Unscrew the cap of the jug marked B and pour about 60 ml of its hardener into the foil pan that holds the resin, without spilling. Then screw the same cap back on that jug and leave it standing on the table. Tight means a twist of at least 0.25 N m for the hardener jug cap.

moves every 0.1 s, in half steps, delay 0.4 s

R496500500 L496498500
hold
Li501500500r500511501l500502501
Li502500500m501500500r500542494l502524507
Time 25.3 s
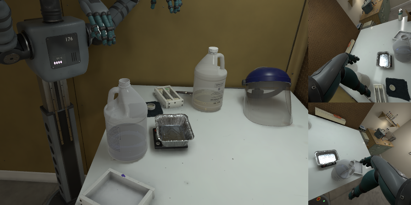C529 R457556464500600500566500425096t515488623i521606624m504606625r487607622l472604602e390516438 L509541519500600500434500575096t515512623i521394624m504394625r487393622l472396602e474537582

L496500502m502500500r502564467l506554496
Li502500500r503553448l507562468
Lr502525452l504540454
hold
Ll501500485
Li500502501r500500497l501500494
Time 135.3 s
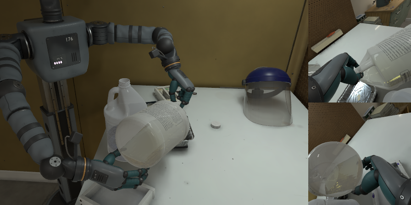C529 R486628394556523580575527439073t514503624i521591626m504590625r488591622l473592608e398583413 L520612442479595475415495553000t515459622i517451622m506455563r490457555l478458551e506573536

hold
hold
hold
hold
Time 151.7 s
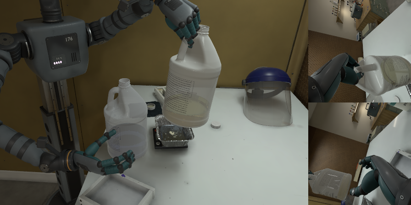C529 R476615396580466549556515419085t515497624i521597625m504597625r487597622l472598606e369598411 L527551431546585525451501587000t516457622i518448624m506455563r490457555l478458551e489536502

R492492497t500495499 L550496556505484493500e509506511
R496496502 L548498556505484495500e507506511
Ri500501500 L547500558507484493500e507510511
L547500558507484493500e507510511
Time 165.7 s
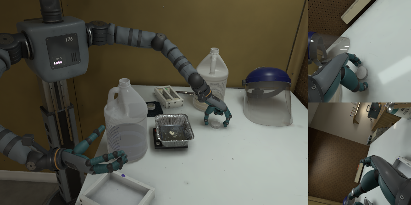C529 R471609391580466549556515419096t515487623i521606624m504606625r487607622l472604602e365593409 L570658488501600502400501507062t515491624i523413625m506414625r490460566l479460559e506581537

Lt500498501i500506500m500505501
Lt500493500i500512500m500512500l500500501
Lt500491500m500511500
Lt501484497i500506499m500506498r500500498l500499499
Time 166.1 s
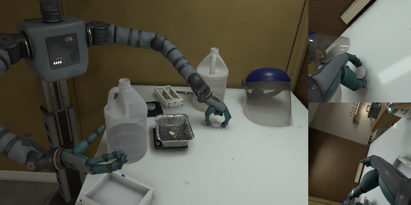C529 R471609391580466549556515419096t515487623i521606624m504606625r487607622l472604602e365594409 L570658488501600502400501507049t515483624i523419625m506419625r490460565l479461558e506581537

Lt503468491i499511497m500511496r500500497l501500497
Lt505457484i498517495m499517493
Lt504461485i498519495r500500497l501499497
Lt504460484i498521494m499521492r500500497l501499497
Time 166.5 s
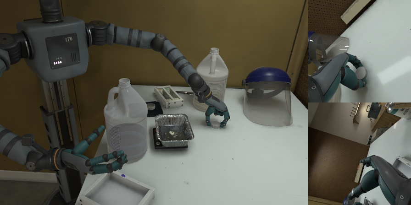C529 R471609391580466549556515419096t515487623i521606624m504606625r487607622l472604602e365594409 L570658488501600502400501507038t515482624i524429625m506428625r490460566l478461560e506581537

Lt504462485
Lt504464487i498519495m500519494r500500497l500500498
L496500503t503469490i497516496m500516495r500500497l500500498
L496484503t503473492i497513497m500513496l500500498
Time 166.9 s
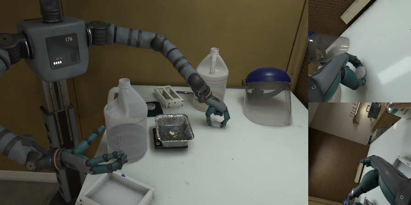C529 R471609391580466549556515419096t515487623i521606624m504606625r487607622l472604602e365594409 L570658488501600502400501507034t515477624i524428625m506427625r490460563l479460556e506581537

L498460504t502476493i498511497m499512496r500499497l500499498
L498432502t502484496i499509498m499509497l500499498
L496416502t501486498i499507499m500508498e502460514
L503408506499490506500t502484496i499509498m500509497r499499499l500499499e502462504
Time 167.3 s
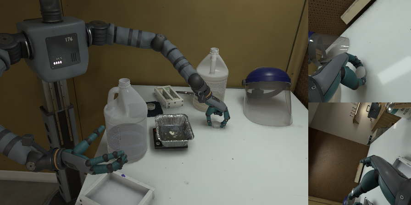C529 R471609391580466549556515419096t515487623i521606624m504606625r487607622l472604602e365594409 L570658488501600502400501507034t515477624i524429625m506427625r490460560l479460554e506581537

L510404515499478510500t502477494i499511497m500511496e503468492
L514404520499474510500t502473492i499513497m500513496r500498499
L516404520501474508500t503469490i498515496m500515495
L515406522502476504500t503467489i498515496r500498499
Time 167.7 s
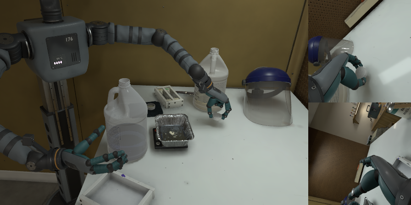C529 R471609391580466549556515419096t515487623i521606624m504606625r487607622l472604602e365593409 L570642488501600502400501506036t515479624i523428625m506427625r490459557l479459551e506573542

L515406524502476500500t503468489
L514408530504474498500t503472491i498514497m499514496
L512410534504474497500t502477494i499511498m499511497
L507412539504474497500t502476493i498512497m499513496
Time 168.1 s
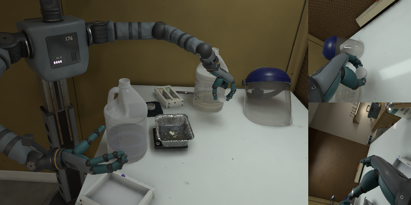C529 R471609391580466549556515419096t515487623i521606624m504606625r487607622l472604602e365593410 L574621493494600501401494487034t515478624i524429625m507428625r490457556l478458551e506566540

L505414545505472495500t503474493i498513497e495458475
L500418552505470495500
L493422560503470494500t502478494i499511497m500512496
L484430567501470494500i499512497
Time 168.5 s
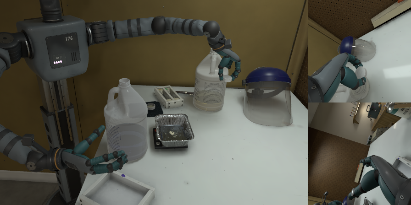C529 R471609391580466549556515419096t515487623i521606624m504606625r487607622l472604602e365593410 L577603498494600502405495470035t515477624i524428625m506427625r490457556l478458551e506561537

L479438572503468494500t502476493
L476452568502470496500
L473466559500476498500t502474493i499513497m500513496
L474476551500480500500t502474492
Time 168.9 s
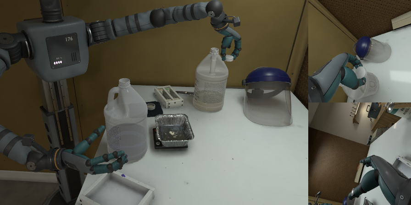C529 R471609391580466549556515419096t515487623i521606624m504606625r487607622l472604602e365593409 L578585510498600503414499449035t515478624i523428625m506427625r490457556l478458551e504553536

L476482545500482500500t502477494i499511498m500512497
L477486540500486500500t501480495i498510498m500510497
L478490534500488502500t501482496i498509498m500509497
L483494522t501483496
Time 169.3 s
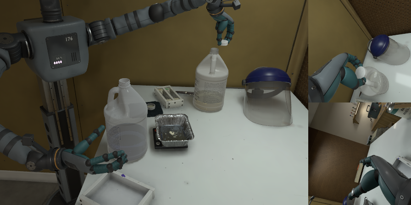C529 R471609391580466549556515419096t515487623i521606624m504606625r487607622l472604602e365593409 L574573526500600503429502430035t515478624i524429625m506427625r490457556l478458551e503549544

L491498507500498500500i499509498
hold
Lt501481495i499509498
L496502500t501480495m499510497
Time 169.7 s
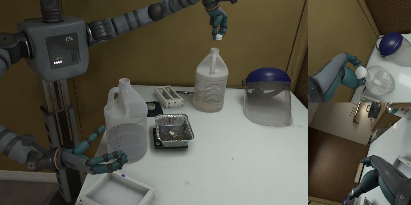C529 R471609391580466549556515419096t515487623i521606624m504606625r487607622l472604602e365593409 L570571534499600502436501423035t515478624i523428625m507427625r490457556l478458551e502550549

L496518502i499510498
L498536504t502479495
L498540504
L496536502
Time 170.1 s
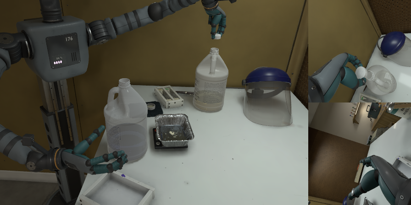C529 R471609391580466549556515419096t515487623i521606624m504606625r487607622l472604602e365593409 L570571534499600502437501423035t515478624i524429625m507427625r490457556l478458551e502550549

L496528500
L496520500
L494516501
L496512502e500498500
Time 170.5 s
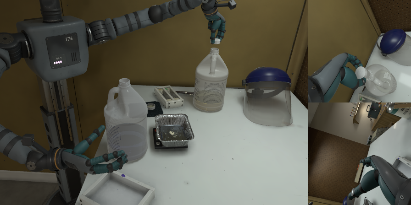C529 R471609391580466549556515419096t515487623i521606624m504606625r487607622l472604602e365593409 L570578535499600503437501423035t515478624i524429625m506427625r490457556l478458551e502553552

L496506502
L496500500
hold
hold
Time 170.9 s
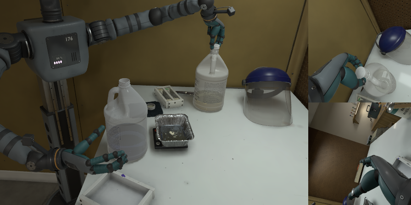C529 R471609391580466549556515419096t515487623i521606624m504606625r487607622l472604602e365593409 L570584535499600503437501423035t515478624i524429625m506427625r490457556l478458551e502556554

hold
hold
hold
hold
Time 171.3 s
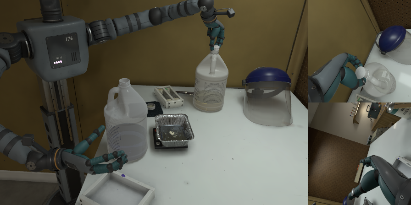C529 R471609391580466549556515419096t515487623i521606624m504606625r487607622l472604602e365593410 L570584535499600502437501423035t515478624i524429625m506427625r490457556l478458551e502555554

hold
hold
L496502500
L496504500
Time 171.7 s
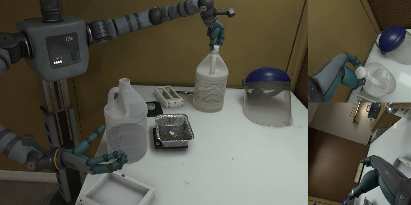C529 R471609391580466549556515419096t515487623i521606624m504606625r487607622l472604602e365593410 L570584535499600502437501423035t515478624i524429625m506427625r490457556l478458551e502555554

L496506502
L494506501500520500500t502478494i498511497m500511497
L494506501500558500500
L494506501500584500500t501476493i498513497m500512496
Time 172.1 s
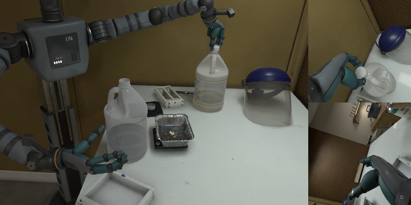C529 R471609391580466549556515419096t515487623i521606624m504606625r487607622l472604602e365593410 L570585535499600503436501423035t515478624i524429625m506427625r490457556l478458551e502556554

L494506501500592502500t502471491i498515496m500515495
L496506502500594502500t502468489i498517496m500516495
L496506502500594500500
L496508502500594500500
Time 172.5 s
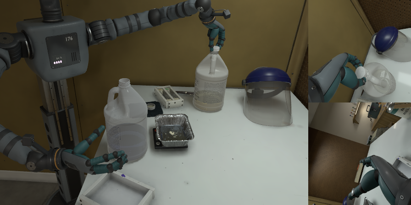C529 R471609391580466549556515419096t515487623i521606624m504606625r487607622l472604602e365593410 L570585535500600503417502444035t516477624i523428625m506427625r490457556l478458551e499560564

L498508502498594500500
L498508502498594500500t501470490i499516496m500515495
L498508502500592500500t501471491i499515497m500514496
L500506502500572500500t501473492i499514497m500513496
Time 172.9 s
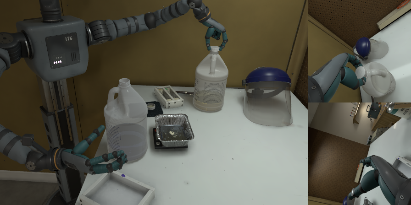C529 R471609391580466549556515419096t515487623i521606624m504606625r487607622l472604602e365593410 L569585535501600502400501502034t516477624i523428625m506428625r490457556l478458551e495565571

L500506502500536498500t501474492i499512497m500512496
Lt501475493m500511497
L498506502t501477493i499510497m500510497
hold
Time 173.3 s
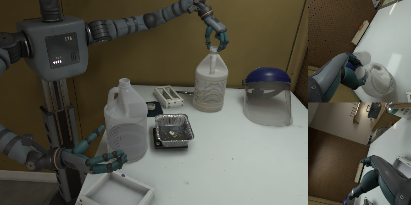C529 R471609391580466549556515419096t515487623i521606624m504606625r487607622l472604602e366593410 L569586535502600500430501571034t515478624i524429625m506428625r490457556l478458551e496563569

L500504502500500502500t501476493
L502500502499500506500t502471491i498512497m500512496
L502498502499500506500t501485497i499506499m500506498
L500498502t500501500i500501500m500501500
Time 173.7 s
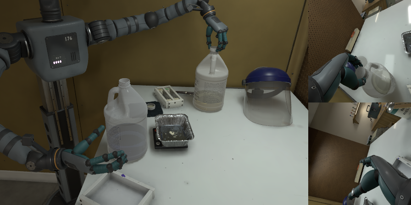C529 R471609391580466549556515419096t515487623i521606624m504606625r487607622l472604602e366593410 L569586535503600500437502577035t514479624i524430625m506428625r490457556l478458551e496563569

Li500499500m500499500
Lt500501500i500498500m500498500
Lt499501500i500497500m500497500
Lt499502500i500497500m500497500
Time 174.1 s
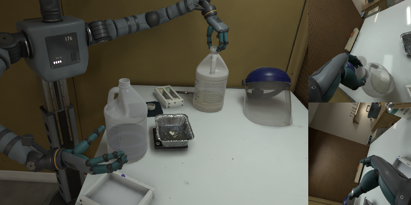C529 R471609391580466549556515419096t515487623i521606624m504606625r487607622l472604602e365593410 L570585535499600500437500577035t515479624i524429625m506428625r490457556l478458551e497562567

Lt499507500i500493500m500493500r500502504l500501503
Lt499508499i500493500
Lt500505500r500502507l501502506
Lt500501500r500500504l500501504
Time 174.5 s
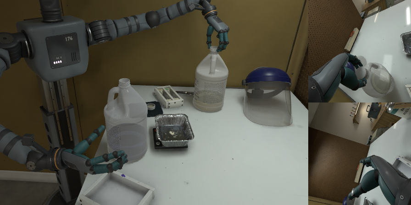C529 R471609391580466549556515419096t515487623i521606624m504606625r487607622l472604602e365593409 L570585535499600500437500577040t516482624i524427625m506426625r490457556l478458551e497562567

Lr500500504l500500503
Lr500500502l500500502
L496498502500480500500r500500502
L496498502502446500500r500500502
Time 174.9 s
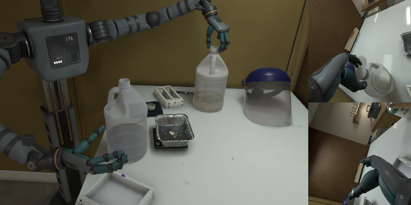C529 R471609391580466549556515419096t515487623i521606624m504606625r487607622l472604602e365593410 L570586535499600500437500577055t514489624i524420625m506419625r490459561l478460555e497562567

L496498502502422500500i500499500l500500501
L496498500500412500500r500501501
L496500498498410500500r500501501
L496500498500408500500
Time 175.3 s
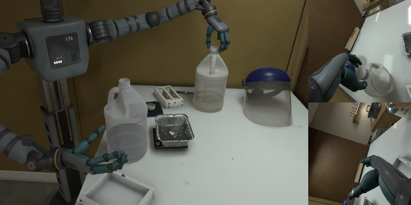C529 R471609391580466549556515419096t515487623i521606624m504606625r487607622l472604602e365593410 L570586535499600500428499569054t514488624i524420625m506419625r490459564l478460558e496564570

L496498500500406500500l501501501
L498498500500408500500
L498498500500408500500e527468443
L496498500500408500500
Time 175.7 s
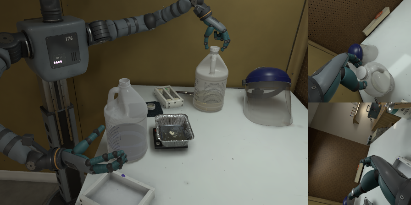C529 R471609391580466549556515419096t515487623i521606624m504606625r487607622l472604602e365593410 L570586535499600500402499518054t514488624i524419625m506419625r490460566l478460559e494565572

L496496502500422498500
L496500500502458500500
hold
hold
